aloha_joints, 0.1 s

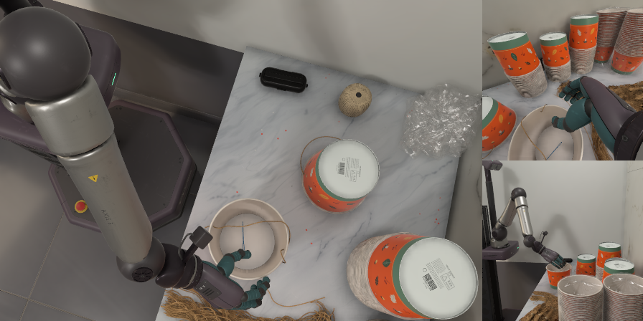R joints 16 37 -27 109 -67 -43 106, 567 -213 191, 45 48 -75, 75 -66 2, 45, tips 15 16 125, 21 76 126, 4 76 125, -13 77 122, -27 79 109. Torso joints 660. Camera 536 -207 1018, -7 23 -97, 96 29 0
[0.280, 0.645, -0.467, 1.910, -1.177, -0.751, 1.851, 0.46, 0.015, 0.016, 0.125, 0.021, 0.076, 0.126, 0.004, 0.076, 0.125, -0.013, 0.077, 0.122, -0.027, 0.079, 0.109, 0.660]

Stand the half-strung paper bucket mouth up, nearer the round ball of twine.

[0.309, 0.691, -0.444, 1.848, -1.242, -0.686, 2.104, 0.42, 0.015, 0.017, 0.125, 0.021, 0.075, 0.126, 0.004, 0.075, 0.125, -0.013, 0.076, 0.122, -0.027, 0.077, 0.110, 0.660]
